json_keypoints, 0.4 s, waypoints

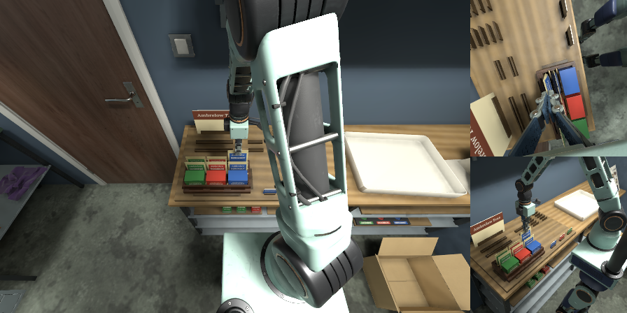R 439 121 988, 0 0 -100, -100 0 0, 0. Base. Head 0 55. Camera -8 135 1580, 57 0 -82, 0 -100 0
{"arm": {"points": [438.4, 121.6, 1108.2, 448.8, 121.2, 988.2, 428.3, 121.2, 988.2]}, "base": [0.0, 0.0, 0.000], "head": [-0.001, 0.960]}

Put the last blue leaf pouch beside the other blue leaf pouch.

{"arm": {"points": [438.4, 121.0, 1080.7, 448.6, 120.7, 960.7, 428.6, 120.6, 960.7]}, "base": [-0.2, -0.2, 0.000]}
